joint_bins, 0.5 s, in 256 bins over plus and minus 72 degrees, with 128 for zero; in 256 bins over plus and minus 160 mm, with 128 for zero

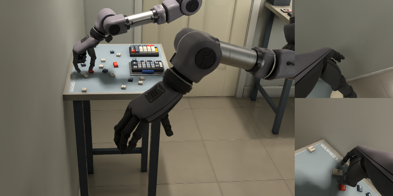R joints 1 8 80 4 -44 6, 478 -345 38, 0 -1 -100, 99 -10 0, 19, tips 15 23 125, 23 70 126, 5 43 74, -11 40 66, -27 37 59. L joints 1 25 109 21 -71 8, 487 386 214, 0 0 -100, -100 0 0, 96, tips 15 12 123, 26 -105 124, 5 -106 125, -16 -106 122, -40 -102 103. Torso joints 627. Base. Camera 724 992 700, -32 -80 -51, -94 35 4

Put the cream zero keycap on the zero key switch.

129 127 125 125 130 133 49 128 128 128 128 128 128 128 128 128 128 128 128 128 128 128 128 128 128 128 128 128 255 128 128 128 128 128 128 128 128 128 128 128 128 128 128 128 128 128 128 128
